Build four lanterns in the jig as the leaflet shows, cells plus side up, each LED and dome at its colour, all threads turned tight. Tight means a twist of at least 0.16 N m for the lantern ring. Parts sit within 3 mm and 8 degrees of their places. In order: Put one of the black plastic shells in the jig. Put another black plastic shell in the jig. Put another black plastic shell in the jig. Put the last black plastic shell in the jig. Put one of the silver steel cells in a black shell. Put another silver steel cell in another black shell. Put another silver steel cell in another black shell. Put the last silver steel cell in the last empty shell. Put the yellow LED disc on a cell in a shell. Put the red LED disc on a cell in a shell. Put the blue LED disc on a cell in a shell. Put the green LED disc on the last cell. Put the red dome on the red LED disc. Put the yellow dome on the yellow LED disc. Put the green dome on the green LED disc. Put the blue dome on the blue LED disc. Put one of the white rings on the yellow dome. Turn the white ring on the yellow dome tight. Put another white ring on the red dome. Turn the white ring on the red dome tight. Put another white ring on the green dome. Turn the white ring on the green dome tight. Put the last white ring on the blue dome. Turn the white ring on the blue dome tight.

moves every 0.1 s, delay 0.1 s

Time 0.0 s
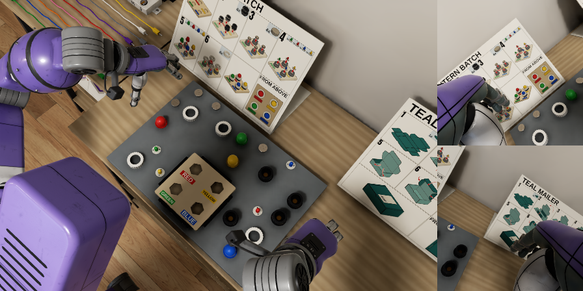C565 R535679282500600500577500563096t515488623i521606624m504606625r487607622e530664200 L463680370500600500423500437096t515512623i521394624m504394625r487393622e382673365

hold
B499498500
B497492500
B494484500
B492477500
B489471500
B488468500
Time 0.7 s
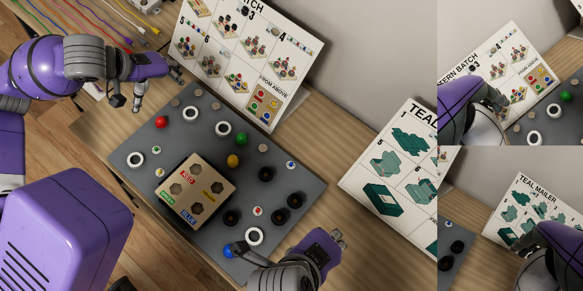C565 R537679275500600500577500563096t515488623i521606624m504606625r487607622e533664191 L466680363500600500423500437096t515512623i521394624m504394625r487393622e385673356

B488467500
B488468500
B489471500
B491477500
B494484500
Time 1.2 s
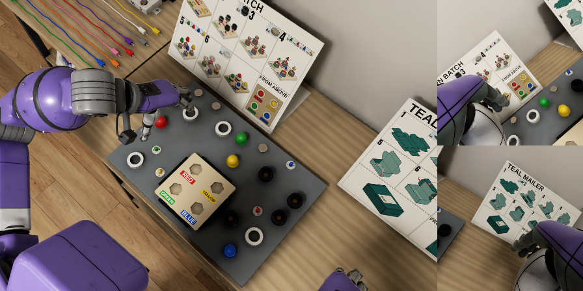C565 R543679258500600500577500563096t515488623i521606624m504606625r487607622e538664176 L472680346500600500423500437096t515512623i521394624m504394625r487393622e391673340

B497491500
hold
hold
hold
hold
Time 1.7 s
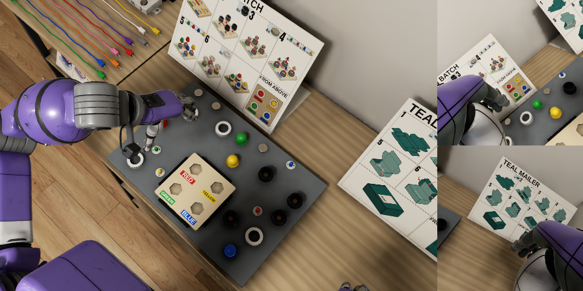C565 R544679256500600500577500563096t515488623i521606624m504606625r487607622e539665174 L473680343500600500423500437096t515512623i521394624m504394625r487393622e391673338

hold
hold
hold
hold
Li499500500m500508500r500503501
Li497500500m500530494r500525500
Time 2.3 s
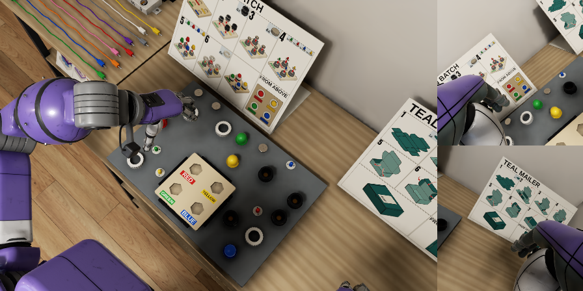C565 R544679256500600500577500563096t515488623i521606624m504606625r487607622e539664173 L473680343500600500423500437096t515512623i521394624m504396625r488394622e391673338

Li495500500m501552474r501555484
Lm502550454r502557458
Li497500500m502528458r502535447
Lm501508477r501510466
Lm500501493r501501486
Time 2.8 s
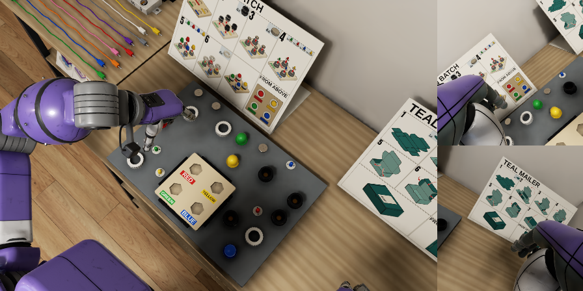C565 R544679256500600500577500563096t515488623i521606624m504606625r487607622e539664173 L473680343500600500423500437072t515512623i515395624m506456576r490459571e391673338

Lr501500496
L503501500t500497501i500507502m500500499
L512505499500501500500t500491501i500513501
L524511498t500489501i500515501
L536516498500502500500t500489500i500511499
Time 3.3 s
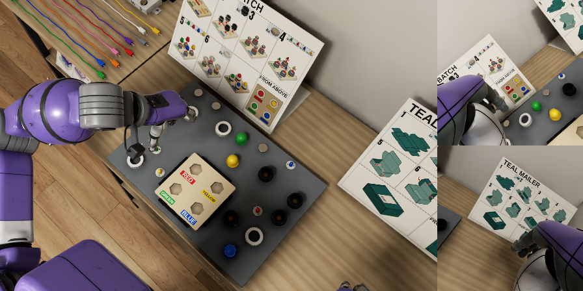C565 R544679256500600500577500563096t515488623i521606624m504606625r487607622e539664173 L477682342500600500422500437057t515504624i515408625m506456574r490459567e395674339

L544520498500502500500t500488500i500511500
L547523497500502500500t500487500i500506500
L548525496t500498500i500502500
L546526497500502499500t500488500i501513499m500500499r500500498
L546528497t500498500i500502500m500501500r500500499e532507497
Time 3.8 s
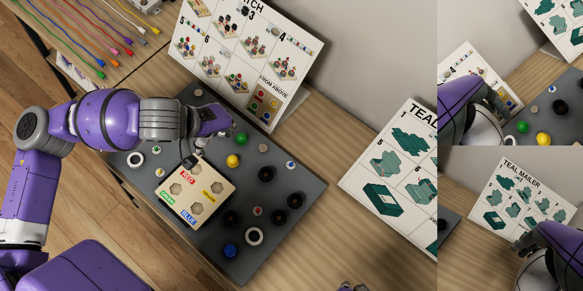C565 R544679256500600500577500563096t515488623i521606624m504606625r487607622e539664173 L501694341499600499420499440037t515490625i515420625m506456574r490459566e414677339

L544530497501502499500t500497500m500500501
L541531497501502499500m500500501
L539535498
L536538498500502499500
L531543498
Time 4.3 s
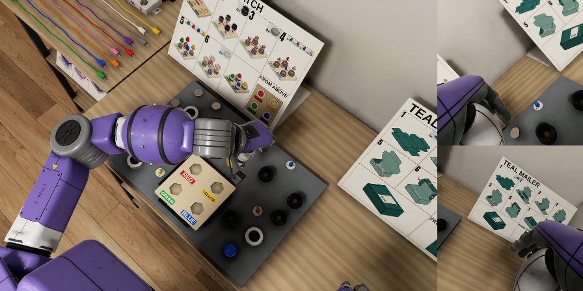C565 R544679256500600500577500563096t515488623i521606624m504606625r487607622e539665174 L522711339500600499418499443034t515487625i515420625m506456575r491459566e430683336

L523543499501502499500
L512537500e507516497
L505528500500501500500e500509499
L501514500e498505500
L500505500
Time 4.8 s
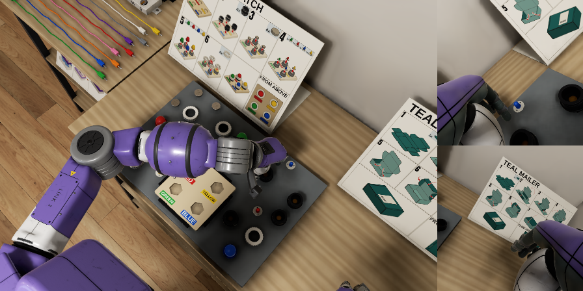C565 R544679256500600500577500563096t515488623i521606624m504606625r487607622e539664173 L529728339499600500417499445034t515487625i515420625m506456575r491459566e434690334

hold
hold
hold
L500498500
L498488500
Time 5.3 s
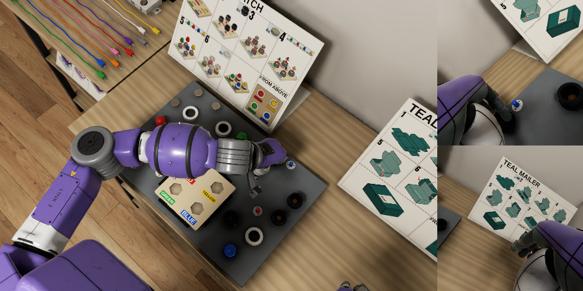C565 R544679256500600500577500563096t515488623i521606624m504606625r487607622e539664173 L529728339500600500417500444034t515487625i515420625m506456575r491459566e434690334

L494477501
L482470502
L471471502500501500500
L468479503
L473489503
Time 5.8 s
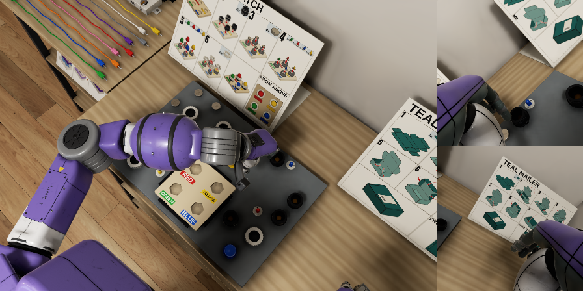C565 R544679256500600500577500563096t515488623i521606624m504606625r487607622e539664173 L519715340500600500416501445034t515487625i515420625m506456575r491459566e425685337

L485497501
L495500500
hold
hold
L509502504e508497498
L520506509e516498496
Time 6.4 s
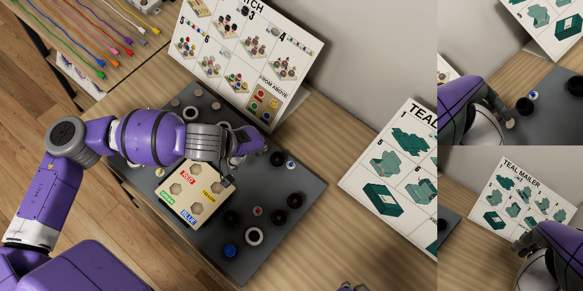C565 R544679256500600500577500563096t515488623i521606624m504606625r487607622e539664173 L515714341500600500416500445034t515487625i515420625m506456575r491459566e423685338

L531510513
L537514515
L538517516
L535522515
L524522511
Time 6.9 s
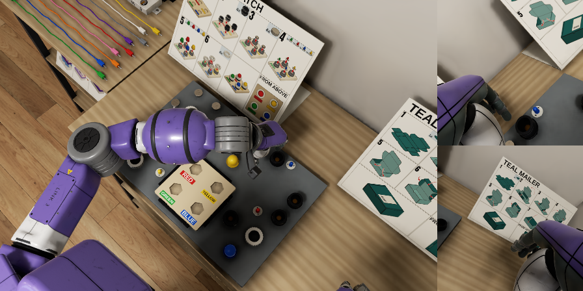C565 R544679256500600500577500563096t515488623i521606624m504606625r487607622e539665174 L532721348499600499416499445034t515487625i515420625m506456575r491459566e439687332

L513521506
L505512503
hold
L500501500
L500501499
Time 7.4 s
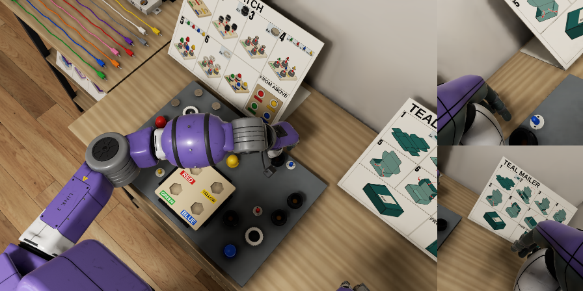C565 R544679256500600500577500563096t515488623i521606624m504606625r487607622e539665174 L537728350500600500416500445034t515487625i515420625m506456575r491459566e442690330

Lt500496500i500503500
L501504500t500494500i500505500
L501508500i500505500
L500512500t500495500i500505500
L500511500t500496500i500505500
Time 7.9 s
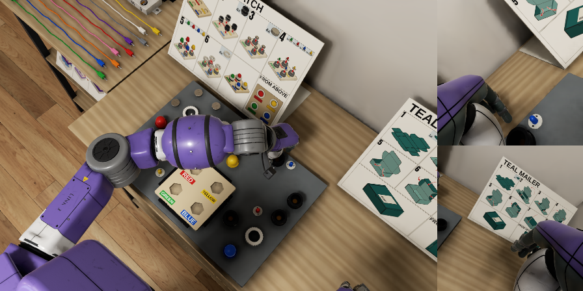C565 R544679256500600500577500563096t515488623i521606624m504606625r487607622e539665174 L537730350500600500416500445027t515482625i515424625m506456575r491459566e442691330

L500509500t500496500i500504500
L500505500t500496500i500504500
Lt500495500i500504500
L500500500t500495500i500504500
Lt500498499i500502499
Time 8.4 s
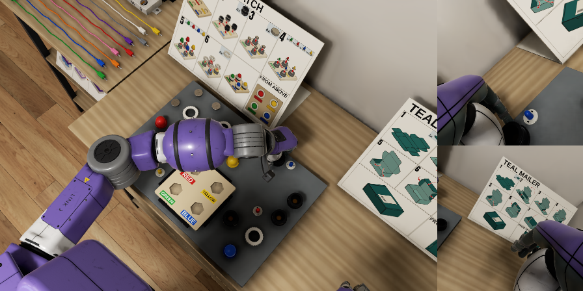C565 R544679256500600500577500563096t515488623i521606624m504606625r487607622e539665174 L537733350500600500416500445019t516476625i515429626m506456575r491459566e442693330

Lt500494498i500506498m500500498r500500499
L500498500t500490498i501510498m500500497r499500497e498496500
L496490499500502500500t500489498i501511498m500500497e495491503
L490481499500504500500m500500497r500500497
L477478497500505500500t501489498i501511498m500500497r500500497
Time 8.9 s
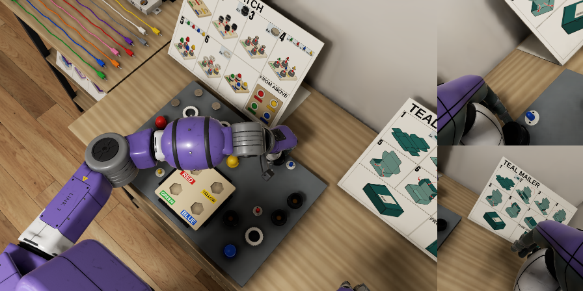C565 R544680256500600500577500563096t515488623i521606624m504606625r487607622e539665173 L535730349500600500415500447017t515475624i515431625m506456571r490459562e440690331

L464478496500506500500m500500497
L454484495500507500500m500500497r500499497
L451489494499507500500
L451495493499507500500t501489497m500500497r500499497
L450497493499507501500
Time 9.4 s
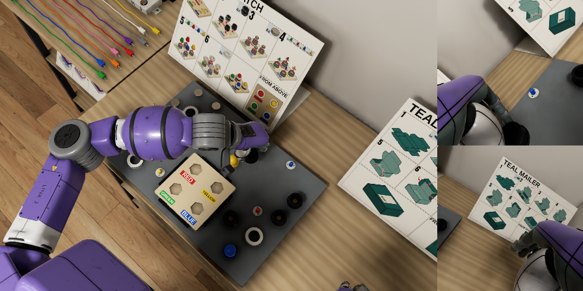C565 R544679256500600500577500563096t515488623i521606624m504606625r487607622e539665173 L513722347501600501409501458017t515475624i515431625m506456567r490458558e417689339

L449500493499507501500m500500497r500499498e450499504
L450503494499507501500e449497501
L452507494500507500500
L456512494500507501500m500499499
L468515496499507501500
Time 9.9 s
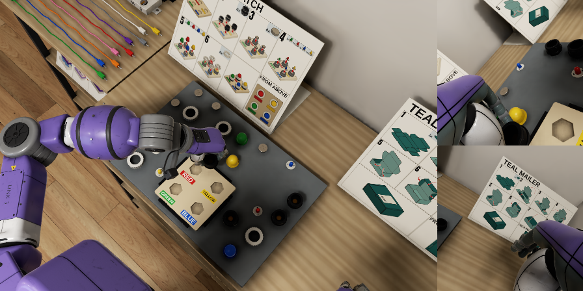C565 R544679256500600500577500563096t515488623i521606624m504606625r487607622e539665174 L488724344501600501405501469017t515475624i515430625m506456563r490457556e391689339

L481517497499506501500
L492512499
hold
L500501500499500500500
hold
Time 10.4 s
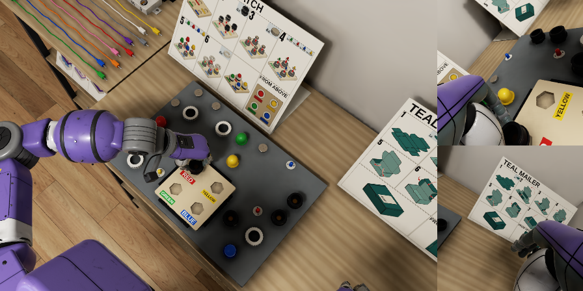C565 R544679256500600500577500563096t515488623i521606624m504606625r487607622e539665174 L483729343500600500403500474017t515475624i515430625m506455563r490457556e385691338

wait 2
L500501500
L499503500500501500500
L499505500
L499505500
L500505500
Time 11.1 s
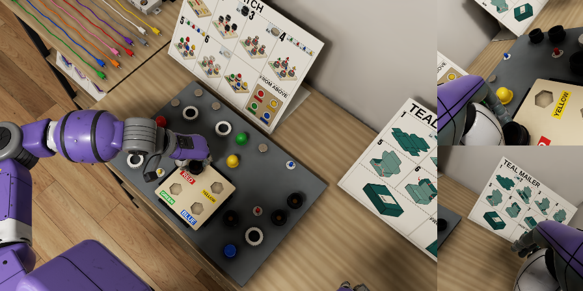C565 R544679256500600500577500563096t515488623i521606624m504606625r487607622e539665174 L483730343500600500403500475017t515475624i515430625m506455563r490457556e385691337

L500506500
L500505500
hold
hold
Lt500493499i501508498
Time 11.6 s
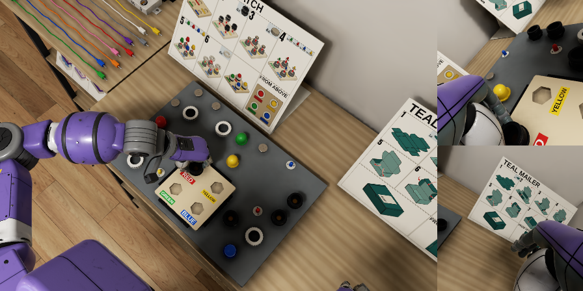C565 R544679256500600500577500563096t515488623i521606624m504606625r487607622e539665174 L483732343500600500403500475017t515475624i515430625m506455563r490457556e385692337

L500499500t500498500i500502500
Lt500501500i500499500
Lt500501500i500498500
Lt500502500i500498500
Lt500502500i500498500
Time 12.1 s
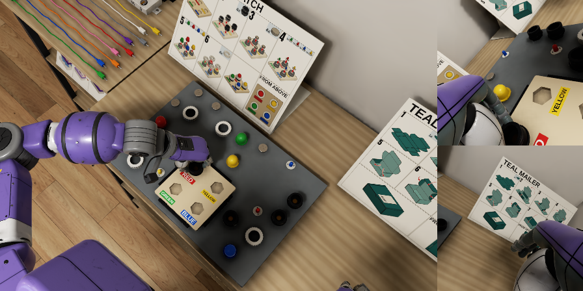C565 R544679256500600500577500563096t515488623i521606624m504606625r487607622e539665174 L483732343500600500403500475021t515477624i515428626m506455563r490457556e385691337

L500499500t500506500i500495500m500501502r500501502
L501496499t500508500i500492500m500501506r500501505
L503487499t500507500m500502507r500502506
L508479497m500500506r500502506
L522477493500501500500m500500505r500501505
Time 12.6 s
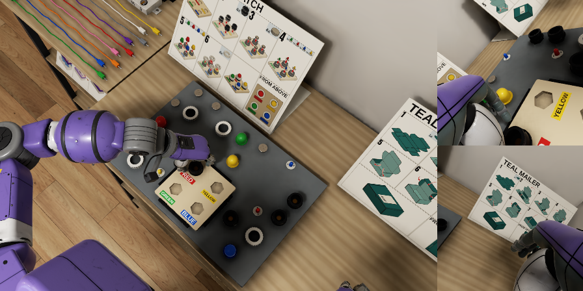C565 R544679256500600500577500563096t515488623i521606624m504606625r487607622e539665174 L484727342500600500403500475033t515486624i515420626m506457570r490460563e387691338

L537480488500502500500
L546486484m500500502e549496505
L548491484501502500500e551496502
L548494484e550496499
L548497484500502500500m500500501e549498496
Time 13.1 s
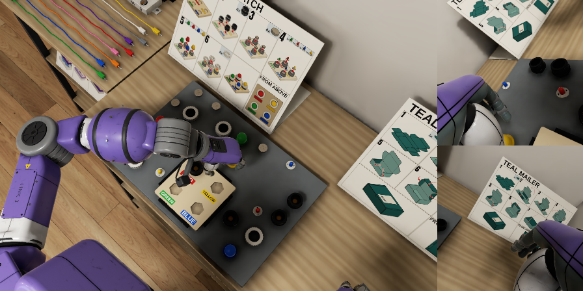C565 R544680256500600500577500563096t515488623i521606624m504606625r487607622e539664173 L507721335500600500402500478033t515486624i515420626m506457574r490460566e411689340

L549497483e549497492
L550500483500502499500e549498489
L549502483501502499500
L548506484
L547508485501501499500
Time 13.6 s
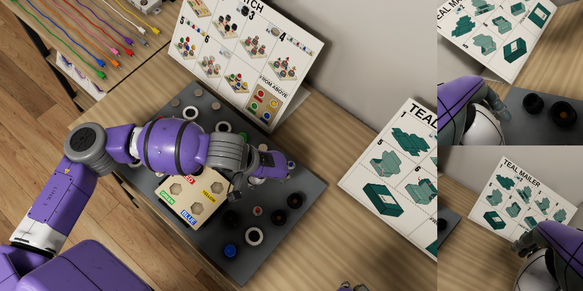C565 R544679256500600500577500563096t515488623i521606624m504606625r487607622e539665173 L532721326499600500402499481033t515487624i515420626m506457574r490460566e436688333

L543512486501502499500
L531516489
L519518494500501499500
L508513499
hold
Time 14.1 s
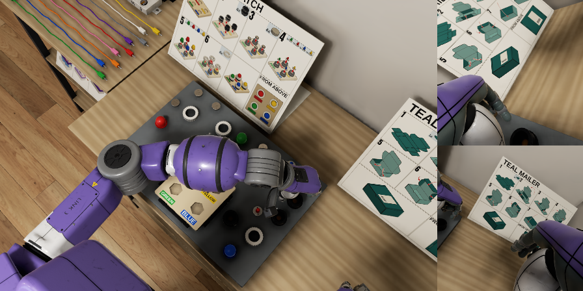C565 R544679256500600500577500563096t515488623i521606624m504606625r487607622e539665173 L547728321500600500401500484033t515487624i515420626m506457574r490460566e449691326

hold
hold
L499505500t500495500i500505500
L499509500
L500511500t500495500i500505500
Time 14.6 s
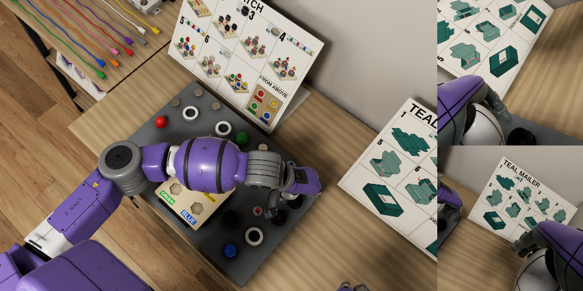C565 R544679256500600500577500563096t515488623i521606624m504606625r487607622e539665173 L546730321500600500401500483028t515483624i515423626m506457574r490460566e448692326

L500511500t500496500i500506500
L500509500t500496500i500506500
L500505500t500496500i500506500
L500502500t500496500i500506500e501498500
Lt500496500i500506500e499496501
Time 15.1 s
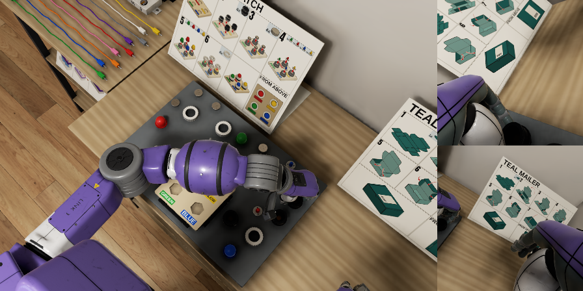C565 R544679256500600500577500563096t515488623i521606624m504606625r487607622e539664173 L546733321500600500401500483020t515478625i515431626m506457574r490460566e448694326

Lt500498499i500504499
Lt500493499i501508498m500500498r500500499
L499498500t501489498i502512497m500500497r500500497
L494491501500503500500t501488498m500500497
L486483502500506500500t501487497i502513497m500500497r500500497
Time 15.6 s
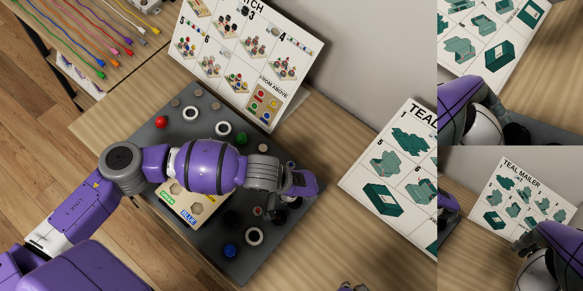C565 R544679256500600500577500563096t515488623i521606624m504606625r487607622e539665173 L546732321500600500401500485018t515477624i515433626m506457572r490460563e447692327

L471482505500508500500i501512497m500500497r500500497
L458485508500509500500m500500497
L451491509500510501500m500500497r500499497
L448494509499510501500
L448497509499510501500m500500497r500499497
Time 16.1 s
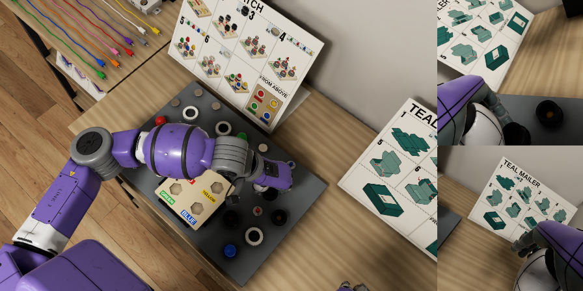C565 R544679256500600500577500563096t515488623i521606624m504606625r487607622e539665173 L525725325501600501400501501018t515477624i515432626m506457567r490459559e428692336

L447499510499510501500e448499512
L449502509500510501500m500500497r500499498
L451504509500510501500
L462509506499510501500
L476511504499508500500m500498499r500499499
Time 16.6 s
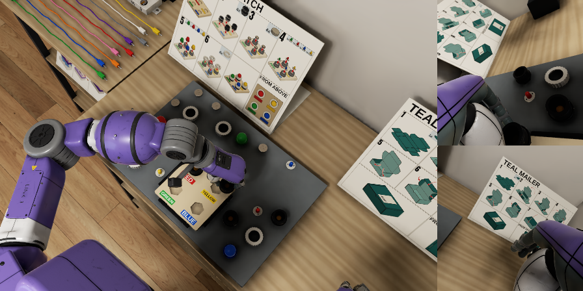C565 R544679256500600500577500563096t515488623i521606624m504606625r487607622e539665173 L500727329500600501402500518018t515477624i515432626m507457563r490458556e404693340

L488509502
hold
hold
hold
L501501500500500501500
L501502500
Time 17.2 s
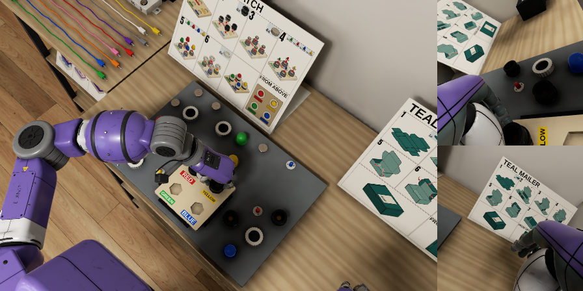C565 R544679256500600500577500563096t515488623i521606624m504606625r487607622e539665173 L497729330500600500402500522019t515477624i515432626m507455563r490457555e401694340

L500504500
L500505501
L500506501
L500506500
L500506500
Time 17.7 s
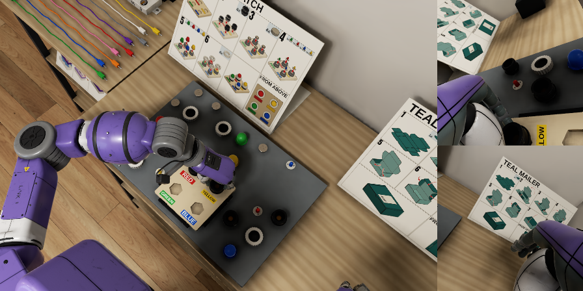C565 R544679256500600500577500563096t515488623i521606624m504606625r487607622e539665173 L497731330500600500402500522019t515477624i515432626m507455563r490457555e401695339

L500504500
hold
hold
L500500500t500493499i501507499
L500499500t500499500i500501500
Lt500501500i500499500
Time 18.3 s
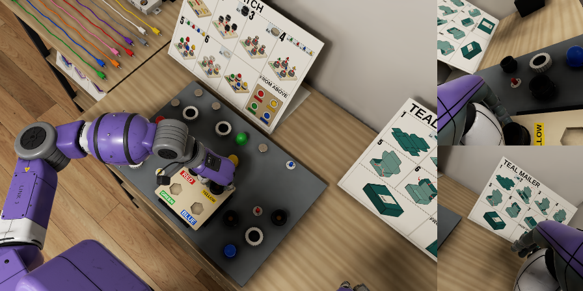C565 R544679256500600500577500563096t515488623i521606624m504606625r487607622e539665173 L497732330500600500402500522020t515478624i514432626m507455563r490457555e401695339

Lt500502500i500499500
Lt500502500i500498500
Lt500502500i500498500
L500499500t500507500i500491500m500501504r500501503
L500496500t500508500i500490500m500501506r500501505
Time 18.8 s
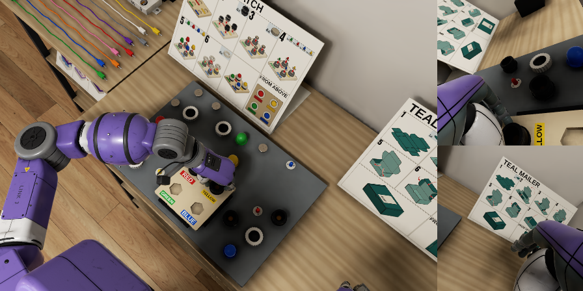C565 R544679256500600500577500563096t515488623i521606624m504606625r487607622e539665173 L497732330500600500402500522026t515482624i514427626m507455564r490457556e401695339

L503488499500498500500t500505500m500500506r500501505
L507481496500497500500m500500506r500501505
L520480490500495500500m500501505r500501505
L532484484500493500500m500501504r500501504
L541489479500493500500r500501503e542493497
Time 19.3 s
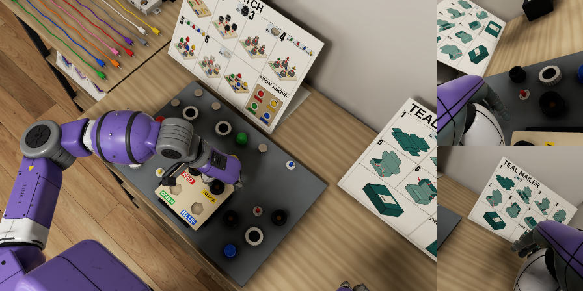C565 R544679256500600500577500563096t515488623i521606624m504606625r487607622e539665173 L505724326500600500401500515034t514487624i514419626m507457573r490459564e409693340

L544493478500493500500e545494494
L543497478500492500500e543494492
L543501478500492499500
L542504479501493499500
L539508480501493499500
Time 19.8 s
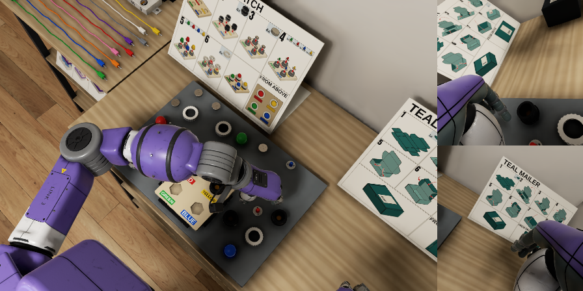C565 R544679256500600500577500563096t515488623i521606624m504606625r487607622e539665174 L527723315500600500400500502034t514487624i514419626m507457574r490460566e432690335

L528513485500493500500
L516515492500495499500
L507511497500497499500
hold
hold
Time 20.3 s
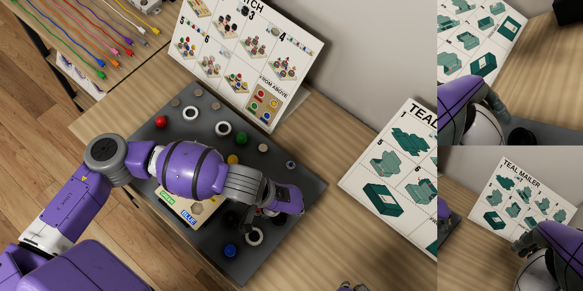C565 R544679256500600500577500563096t515488623i521606624m504606625r487607622e539665174 L536728311500600500400500494034t515487624i514419626m507457574r490460566e440692331

L500500500
Lt501497500i501504500
L500504500t501495500i501506500
L500508500t500495500
L500511500t500496500i500507500
L500511500t500496500i500507500
L500509500t500496500i500507500
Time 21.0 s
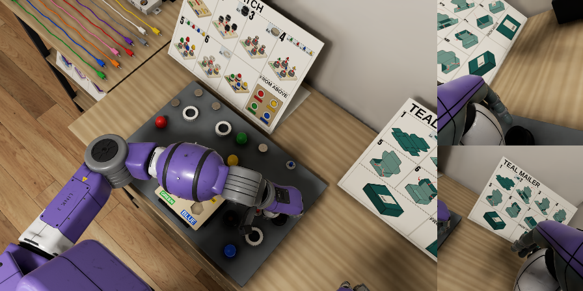C565 R544679256500600500577500563096t515488623i521606624m504606625r487607622e539665174 L536732310500600500400500494024t515481625i515428626m507457574r490460566e440695331

L500505500t500496500i500507500
Lt500495500i500507500
Lt500497499i500505498
Lt500492498i501509497m500500498r500500498
Lt501488497i502513496m500500497r500500497
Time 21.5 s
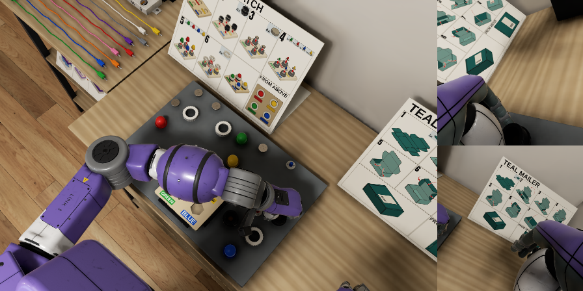C565 R544679256500600500577500563096t515488623i521606624m504606625r487607622e539665174 L536733310500600500400500494019t515479625i515433626m507457574r490460566e440695331

L499499500i502512497m500500497r500500497
L496490501500498500500m500500497r500500497
L490481503500496500500m500500497r500500497
L476478507500494500500m500500497r500500497e481486510
L462480511500494500500
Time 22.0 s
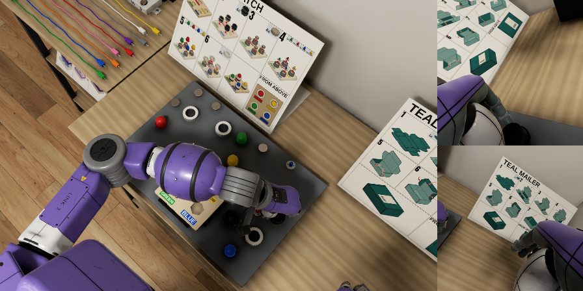C565 R544679256500600500577500563096t515488623i521606624m504606625r487607622e539665173 L533729311500600500400500491018t515478624i515433625m507456569r490460561e436692333

L453485514500494500500m500500497r500499497
L452490514500494501500
L450494514500493501500m500500497r500499498
L450496514500493501500
L451498515499494501500m500499498r500499499e450496505
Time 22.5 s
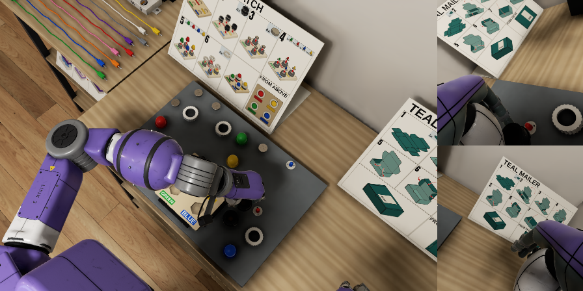C565 R544679256500600500577500563096t515488623i521606624m504606625r487607622e539665173 L509722318501600501402501479018t515478624i515433625m507456565r490459557e413690339

L451499515499494501500e448495502
L450502514500494501500e448496498
L451504514500494501500
L453507514500494501500
L455510513499494500500
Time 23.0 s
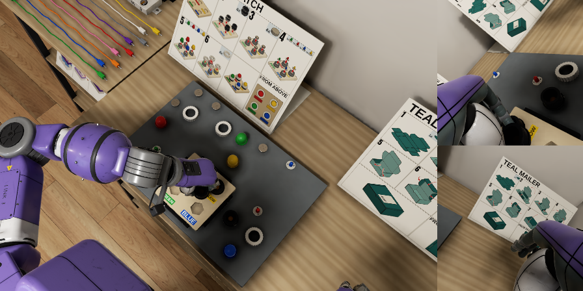C565 R544679256500600500577500563096t515488623i521606624m504606625r487607622e539665173 L483723326500600500405500468019t515478624i515433625m507455563r490458556e385688338

L467514509500494500500
L480516506500495501500
L492511503500497501500
L498504501
hold
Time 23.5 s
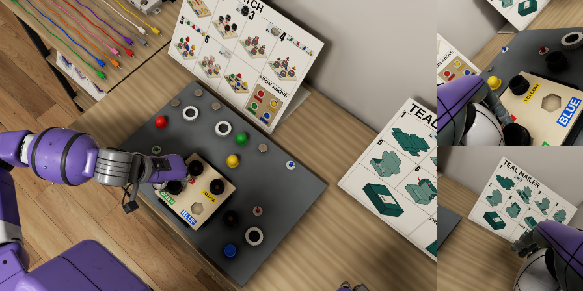C565 R544679256500600500577500563096t515488623i521606624m504606625r487607622e539665173 L471729329500600500408500460019t515478624i515433625m507455563r490458556e374688334

hold
hold
L500501501
L501503501
L501505501
L501506500
